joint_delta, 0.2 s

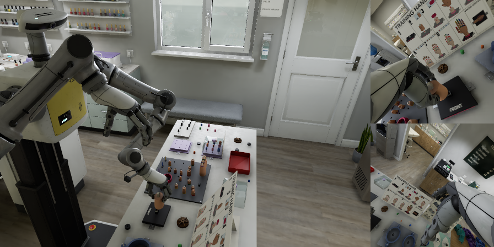R joints 69 75 -25 117 -100 102 -128, 515 -260 573, 0 0 -100, 100 0 0, 104, tips 9 -10 133, 25 112 135, 7 113 135, -11 113 131. L joints 64 24 -107 111 20 -88 124, 501 -16 89, 0 3 -100, -100 -9 -1, 33, tips 14 -25 134, 25 -74 135, 7 -75 135, -11 -47 60. Torso joints 886. Base. Camera 811 -812 951, -20 85 -49, 97 24 1

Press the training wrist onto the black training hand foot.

R502499499500500501501500 L504487495493490521480486t501488497i499506499m500506498r500500500 B500500500
